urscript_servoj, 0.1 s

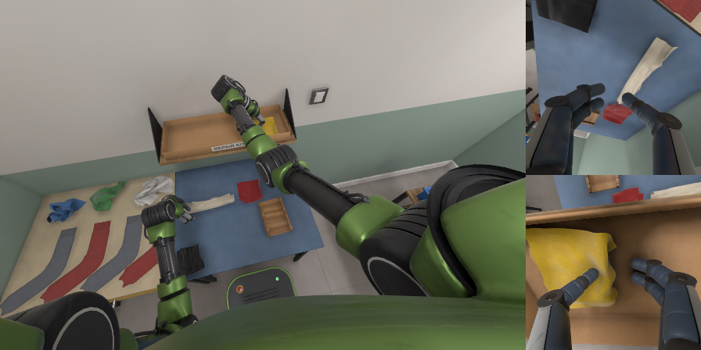R joints -17 52 51 -45 -110 -86, 720 -113 1162, 2 -7 -100, 1 100 -7, 45, tips 0 -30 145, 12 33 145, -12 32 146. L joints 7 -12 116 3 -61 -162, 464 228 991, 8 -24 -97, 94 34 0, 24, tips 0 21 146, 12 -20 146, -12 -20 146. Torso joints 798. Base. Camera 100 -16 1789, 51 -12 -85, -23 -97 0
servoj([-0.2966, 0.9137, 0.8829, -0.7895, -1.9262, -1.4948]) # right
rq_move(164) # right
set_thumb([0.000, -0.030, 0.145]) # right
set_index([0.012, 0.033, 0.145]) # right
set_middle([-0.012, 0.032, 0.146]) # right
servoj([0.1245, -0.2144, 2.0184, 0.0579, -1.0723, -2.8356]) # left
rq_move(207) # left
set_thumb([0.000, 0.021, 0.146]) # left
set_index([0.012, -0.020, 0.146]) # left
set_middle([-0.012, -0.020, 0.146]) # left
set_torso([0.798])
set_base([0.000, 0.000, 0.0000])

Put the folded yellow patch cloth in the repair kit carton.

servoj([-0.3051, 0.9182, 0.8626, -0.7892, -1.9219, -1.4799]) # right
rq_move(162) # right
set_thumb([0.000, -0.028, 0.145]) # right
set_index([0.012, 0.036, 0.147]) # right
set_middle([-0.012, 0.033, 0.147]) # right
servoj([0.1250, -0.2133, 2.0178, 0.0584, -1.0731, -2.8361]) # left
rq_move(206) # left
set_thumb([0.000, 0.022, 0.146]) # left
set_base([0.000, 0.000, 0.0003])
